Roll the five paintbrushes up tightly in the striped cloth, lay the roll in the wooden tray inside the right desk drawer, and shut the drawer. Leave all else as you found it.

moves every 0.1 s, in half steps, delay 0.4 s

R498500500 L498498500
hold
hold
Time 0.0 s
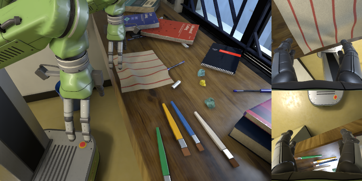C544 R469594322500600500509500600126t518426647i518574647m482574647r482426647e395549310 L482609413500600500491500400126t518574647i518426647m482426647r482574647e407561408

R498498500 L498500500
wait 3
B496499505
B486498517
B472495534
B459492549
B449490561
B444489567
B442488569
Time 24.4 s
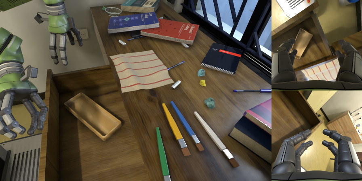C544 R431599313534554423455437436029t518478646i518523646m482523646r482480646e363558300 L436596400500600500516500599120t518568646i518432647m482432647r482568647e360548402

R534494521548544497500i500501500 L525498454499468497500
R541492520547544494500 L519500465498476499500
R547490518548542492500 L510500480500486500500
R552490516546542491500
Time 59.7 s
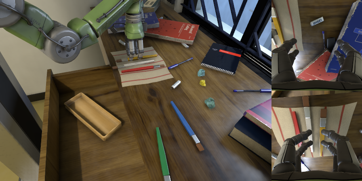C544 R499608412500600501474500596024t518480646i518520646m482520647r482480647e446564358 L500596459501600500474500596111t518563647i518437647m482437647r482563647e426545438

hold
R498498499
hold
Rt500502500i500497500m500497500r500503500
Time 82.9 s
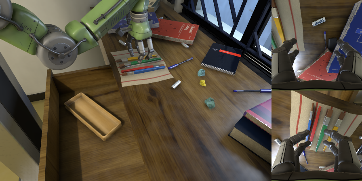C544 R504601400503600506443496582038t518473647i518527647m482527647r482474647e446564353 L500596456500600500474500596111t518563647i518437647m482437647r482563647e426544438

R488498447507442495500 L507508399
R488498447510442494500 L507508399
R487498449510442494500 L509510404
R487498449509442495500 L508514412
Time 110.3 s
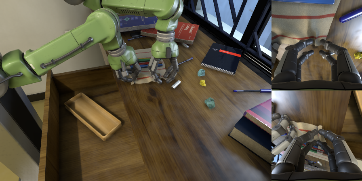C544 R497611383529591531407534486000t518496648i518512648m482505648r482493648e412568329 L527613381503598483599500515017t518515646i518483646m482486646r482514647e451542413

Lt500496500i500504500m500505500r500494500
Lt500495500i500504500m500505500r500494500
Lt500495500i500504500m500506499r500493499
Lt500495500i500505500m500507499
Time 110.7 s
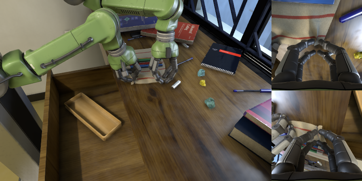C544 R497611383529591531407534486000t518496648i518512648m482505648r482493648e411568329 L527613381503598483599500515008t518511646i518487646m482491647r482508647e451542413

Lt500495500i500505500
Lt500494499i500506499
Lt500495498i500506498m500509496r500490496
Lt500491496i500512495m500515493r500485493
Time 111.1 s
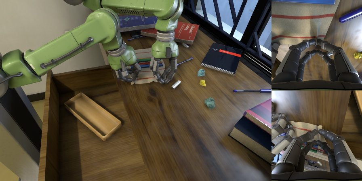C544 R497611383529591531407534486000t518496648i518512648m482505648r482493648e411568329 L527613381503598483599500515001t518507647i518490647m482493648r482506648e451542413

Lt500487494i500517492m500520490r500480490
hold
L493506501
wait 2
L493506501
L491506500
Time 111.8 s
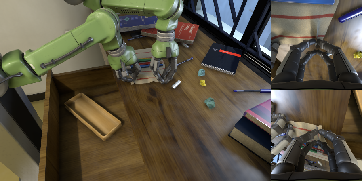C544 R497611383529591531407534486000t518496648i518512648m482505648r482493648e411568329 L527613381503598483599499515000t518506648i518490648m482495648r482505649e451542413

hold
L491506500
hold
hold
hold
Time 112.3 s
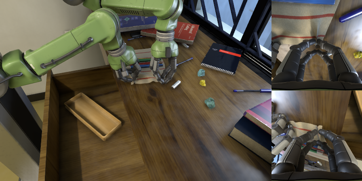C544 R497611383529591531407534486000t518496648i518512648m482505648r482493648e411568329 L526613381503598483599499515000t518506648i518490648m482495648r482505649e451543413

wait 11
L493504501
L494502504
L493500505
L495496506
R497500501 L496494507t500488494
L496490507t500489495i500515494m500517492r500483492
L496488507t500492496i500511495m500513494r500487494
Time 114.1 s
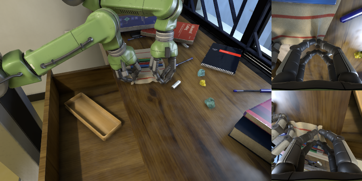C544 R497611383529591531407534486000t518496648i518512648m482505648r482493648e411568329 L526613381503598483599500515000t518505648i518490648m482495648r482505649e450543413

L496488507t500493497i500510496m500511495r500488495
L497492505e501504503
Lm500512495e502504501
hold
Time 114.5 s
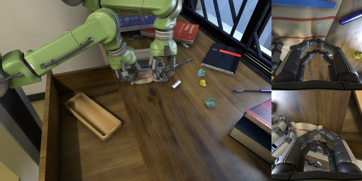C544 R497611383529591531407534486000t518496648i518512648m482505648r482493648e411568329 L525612382503598483599500515000t518505648i518490648m482495648r482505649e450543414

hold
R499498502499500502500 L499496502
R498488508496500512500 L501482507
R497476519496502522500 L504466515
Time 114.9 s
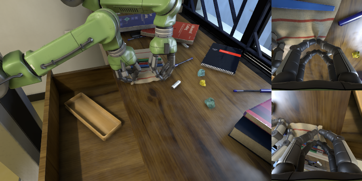C544 R497611383529591531407534486000t518496648i518512648m482505648r482493648e411569329 L525611383503598483599500515000t518505648i518490648m482494649r482505649e449544414

R497462530497502525500t500508496i500488496m500488495r500512495 L500456527
R496454536496500522500t500509496i500487495m500487494r500513494 L497454534
R493450541497500514500t500510495i500486494m500485493r500514493 L492458539r500487494
R491450545t500509496i500487495m500487494r500513494 L491462540t500491496i500512495m500514493r500486493
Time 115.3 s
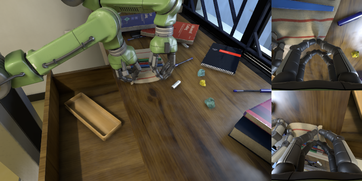C544 R497610383526592530406531486000t518496648i518512648m482505648r482493648e414569330 L526609383503598483599500515000t518505648i518490648m482494649r482505649e449544415

R490454548t500507497i500489496m500489495r500511496 L491468540497502501500i500513495m500515493r500485493
R491462549 L491474540t500490495i500514494m500517492r500483492
R492474547 L492482539497500501500t500492496i500510496m500512494r500488494
R492482543r500511495 L494484535t500493497m500512495r500488495
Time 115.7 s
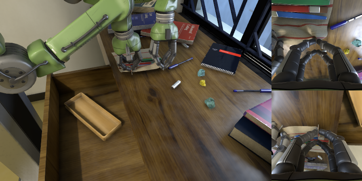C544 R496600392511595528402516486000t518496648i518512648m482505648r482494648e427567337 L525599391503598483599500515000t518505648i518490648m482494649r482505649e448542419

R492486539 L493488532498500499500
R492490534 L495490529
R494492522 L494494517
hold
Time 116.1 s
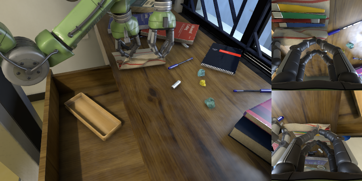C544 R494594401511595528402516486000t518496648i518512648m482505648r482493649e431566341 L524595398503598481599500515000t518505648i518490648m482494649r482505649e447542422

hold
hold
hold
hold
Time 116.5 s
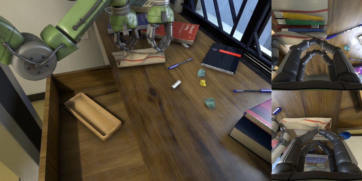C544 R493591408511595528402516486000t518496648i518512648m482505648r482493648e434565344 L523593404503598480599500515000t518506648i518490648m482494649r482505649e445542424

R497498514 L496498513
R495498529 L494498526498500499500
R492500534 L494500535
R492504534 L493502537497500501500
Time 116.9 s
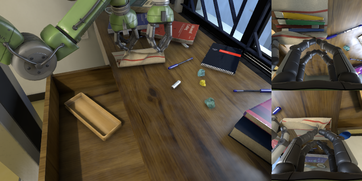C544 R493591408511595528402516486000t518496648i518512648m482505648r482493648e434565344 L523593404503598480599500515000t518506648i518490648m482494649r482505649e445542424

R493504532 L493502532
R493506528 L494504526498500499500
R496502518 L495504515
hold
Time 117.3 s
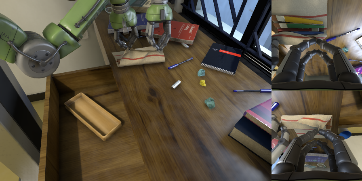C544 R492592413511595528402516486000t518496648i518512648m482505648r482493648e436565347 L523593409503598479599500515000t518506648i518490648m482494649r482505649e444543427

hold
hold
hold
R498500499
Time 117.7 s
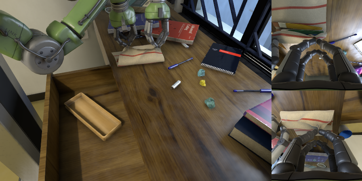C544 R492593418511595528402516486000t518496648i518512648m482505648r482493648e437565349 L522594414503597478599500515000t518506648i518490648m482494649r482505649e443544429

R499500497
hold
hold
L498498499
hold
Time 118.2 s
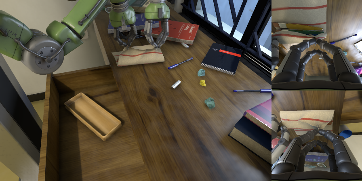C544 R492593418511595528402516486000t518496648i518512648m482505648r482493648e437565349 L522594414503597478599500515000t518506648i518490648m482494649r482505649e443544429

R499498497 L499498497
R502494479 L501494480
R503492457 L504492460502500501500
R507494441 L508492444504500500500
R508496435 L508496435504500500500
R509506433m500488495 L508506435
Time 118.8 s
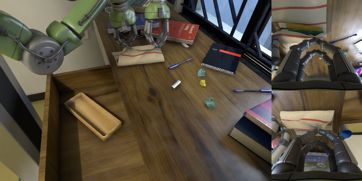C544 R492592416511595528402516486000t518496648i518512648m482505648r482493648e436565348 L522594412503597478599500515000t518506648i518490648m482494649r482505649e444543428

R508516435 L506516438503500499500
R507526441m500489495 L507526441503500499500
R507534445499500497500 L505532445503500499500
R504544451499500493500 L506538452r500487494
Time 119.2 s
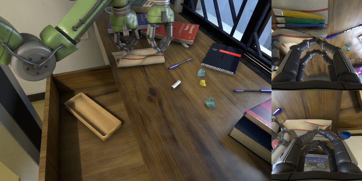C544 R494592403511595528402516486000t518496648i518512648m482505648r482493648e432566342 L524594400503598480599500515000t518506648i518490648m482494649r482505649e446542423

R502548454502500487500 L505546458t500491496i500512495m500514493r500486493
R501550462501500485500 L503546466500500500500i500513495m500515493r500485493
R502544470502500483500 L502542474t500490495i500514494m500517492r500483492
R500536478502500483500 L500536482t500489494i500516493m500518491r500482491
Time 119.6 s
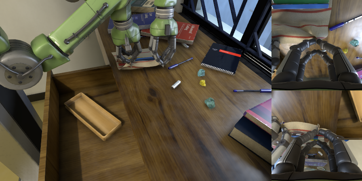C544 R496598392512595528402517486000t518496648i518512648m482505649r482493648e428567338 L526599389503598483599500514000t518506648i518490648m482494649r482505649e448541418

R499530484503500486500 L498530490t500488494i500517492m500519490r500481490
R499516493503500490500 L500516496t500489495i500515494m500517492r500483492
Lt500492496i500511496m500513494r500487494
Lt500493497i500509497m500511495r500488495
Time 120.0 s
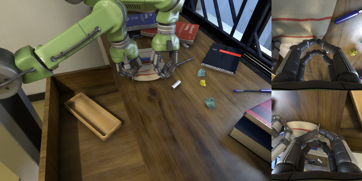C544 R497608384522593530405527486000t518496648i518512648m482505649r482493648e418569332 L527609382502599483599501514000t518506648i518490647m482494648r482505649e451542414

hold
Lm500512495
hold
hold
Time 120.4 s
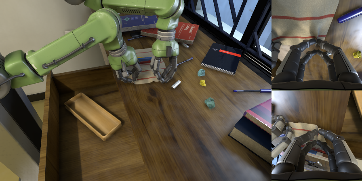C544 R497611383527591531406533486000t518496648i518512648m482505649r482493648e412569329 L527612381502598483599500514000t518506648i518490647m482494648r482505649e452542413

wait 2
L499498502t500495498i500507497m500509496r500491496
L502496501t500505499i500498499m500498498r500502498
L504496502t500515499i500488499m500485498r500515498
Lt500518499i500485499m500482498r500519498
L502498501t500514500i500487500
L504494502m500491500
L504476502
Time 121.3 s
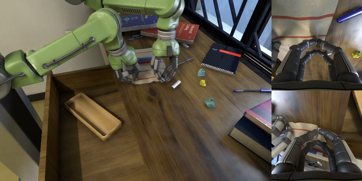C544 R497611383527591531406533486000t518496648i518512648m482505649r482493648e412569329 L528612381502598483599500514002t518508647i518490647m482493648r482507648e452542413

L504460506
L497456530
L488464556
Re502498501 L479476579e475524537
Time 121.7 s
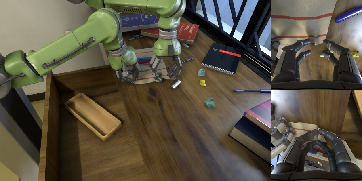C544 R497611383527591531406533486000t518496648i518512648m482505649r482493648e412569329 L528611381502598483599500515033t518525647i518476646m482476646r482524647e453541413

L473486591
L468494596502500501500
L465494594
R497500501 L459498583505498503500
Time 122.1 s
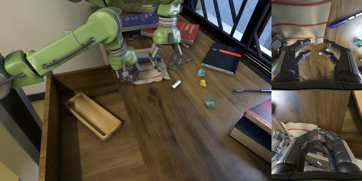C544 R497611383527591531406533486000t518496648i518512648m482505649r482493648e412569329 L528603389503598483599500515034t518525647i518475646m482475646r482525647e451541416

L452502570508498502500
L447504558513498502500
L441506551514496503500
L440508544514496503500
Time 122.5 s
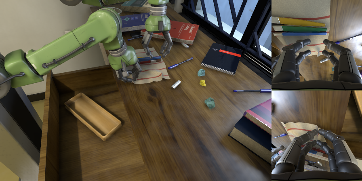C544 R497611383527591531406533486000t518496648i518512648m482505649r482493648e412568329 L521602409503599483599500515034t518525647i518475646m482475646r482525647e444547425

L442510541513496504500
L451508536513498504500
L464506527510498503500
L480502514
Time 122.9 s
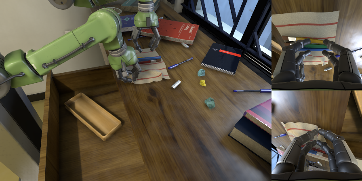C544 R497611383527591531406533486000t518496648i518512648m482505649r482493648e412568329 L508603423502600493598499518034t518525647i518475646m482475646r482525647e430552429

hold
hold
L498500499
L496502500502500501500
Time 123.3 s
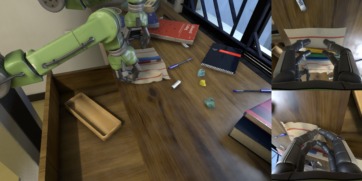C544 R497611383527591531406533486000t518496648i518512648m482505649r482493648e412569329 L501605429501600499598499519034t518525647i518475646m482475646r482525647e425554429

L487518500510504503500
L481536497516506503500
L485540495513504502500
L494534490
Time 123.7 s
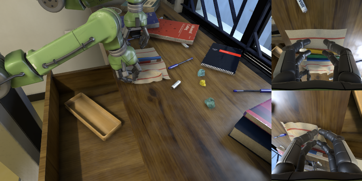C544 R497611383527591531406533486000t518496648i518512648m482505649r482493648e412569329 L500605429500600500598500519034t518525647i518475646m482475646r482525647e424554429

L500520487503502499500
L502506483
L503498481500500500500
L504498482
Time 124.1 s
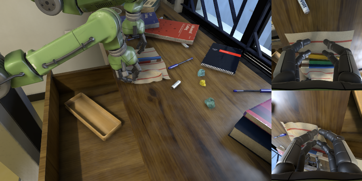C544 R497611383527591531406533486000t518496648i518512648m482505649r482493648e412569329 L498612428499600508599500516034t518525647i518475646m482475646r482525647e422556428

L504498482
L503500481
L503500481
L503498484
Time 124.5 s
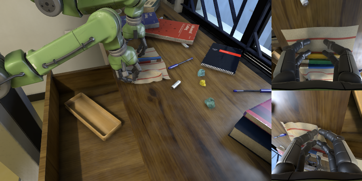C544 R497611383527591531406533486000t518496648i518512648m482505649r482493648e412569329 L499613424499600509599500516034t518525647i518475646m482475647r482525647e423557427

L501498489
L500498496
hold
hold
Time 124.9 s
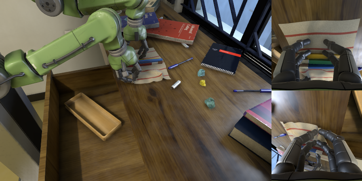C544 R497611383527591531406533486000t518496648i518512648m482505649r482493648e412569329 L500613421499600509599500516034t518525647i518475646m482475647r482525647e424556426

L501480507
L510458512
L530444503
L551444487
L566460461
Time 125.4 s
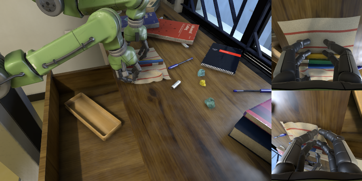C544 R497611383527591531406533486000t518496648i518512648m482505649r482493648e412569329 L500613420498600509599500516034t518525647i518475646m482475647r482525647e425556426

L571480437
L568494424498500499500
L561498421493498496500
L548504421487498496500
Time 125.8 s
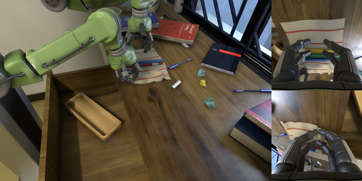C544 R497611383527591531406533486000t518496648i518512648m482505649r482493648e412569329 L506603420499600509599500516034t518525647i518475646m482475647r482525647e431551425

R497498501 L534510423480496495500
L524514425477494493500
L517516428474494494500
L512514439476494495500
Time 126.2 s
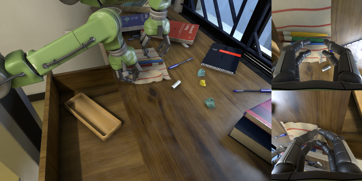C544 R497611383527591531406533486000t518496648i518512648m482505649r482493648e412569329 L521601406498600507599501516034t518525647i518475646m482475647r482525647e446543418

L507512454480496495500
L503506475
L499502493
hold
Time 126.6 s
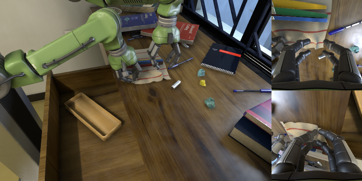C544 R497611383527591531406533486000t518496648i518512648m482505649r482493648e412568329 L527604389501600492598500520034t518525647i518475646m482475647r482525647e452540414

L496500503498500499500
hold
L497500501
L497512496
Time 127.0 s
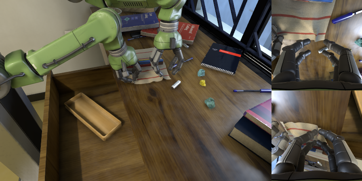C544 R497611383527591531406533486000t518496648i518512648m482505649r482493648e412568329 L529606382503599484598500522034t518525647i518475646m482475647r482525647e452541414

L495524493
L495528493
L497524496
L498520499
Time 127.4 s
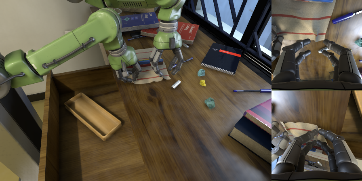C544 R497611383527591531406533486000t518496648i518512648m482505649r482493648e412568329 L529606383504598483598500522034t518525647i518475646m482475647r482525647e452541414

L496518500
L497510501
hold
hold
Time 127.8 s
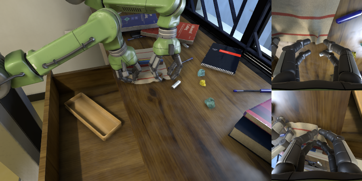C544 R497611383527591531406533486000t518496648i518512648m482505649r482493648e412569329 L528611381503599483598500522034t518525647i518475646m482475647r482525647e452542413

hold
Lt500497500i500502500m500503500r500497500
Lt500495500i500504500m500505500r500495500
L496502500
